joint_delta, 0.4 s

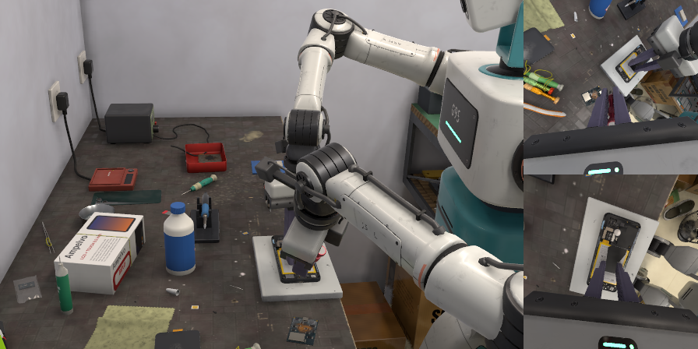R joints 107 15 -114 104 -77 68 156, 396 -28 34, 0 0 -100, -96 -29 0, 23. L joints 80 66 -74 122 106 -69 -148, 395 144 127, 7 -54 -84, -39 -79 47, 11. Torso joints 275. Base. Camera 432 973 646, 3 -91 -41, -100 -4 1

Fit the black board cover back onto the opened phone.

R499500499499499499500515 L500500500500500500500489 B500500500
